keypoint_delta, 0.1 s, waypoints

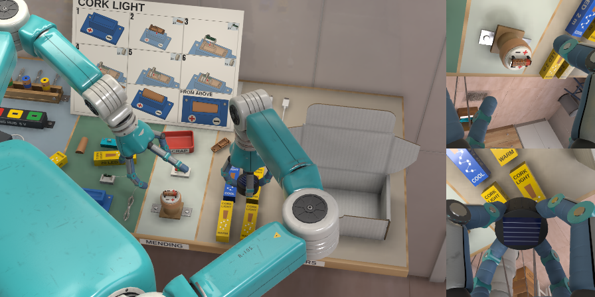R 63 1193 1040, 0 100 1, 6 1 -100, 39, tips 0 -26 121, 27 0 122, 0 26 122, -25 0 121. L -137 1202 1087, 43 90 -9, 49 -15 86, 79, tips 0 47 124, 97 0 108, 0 -46 123, -96 0 108. Base. Camera 1320, 1 72 69, 100 -1 0

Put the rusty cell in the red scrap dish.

R524498496503501486497501514t500531479i457498469m502458469r539498473 L527496485459519522473507503t500500500i499500500m500499500r500500500 B500500500
